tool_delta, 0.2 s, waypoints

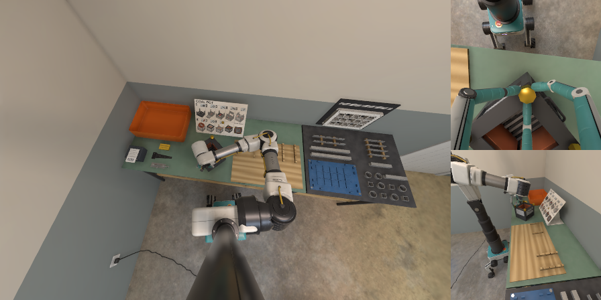R -137 1033 314, 1 100 -1, -85 1 52, 23, tips 0 -16 197, 18 7 199, -14 11 198. Base. Camera 1984, 0 92 39, 100 0 0

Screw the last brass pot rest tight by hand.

R502502499499500518509t500527489i455488479m538474478 B500500500
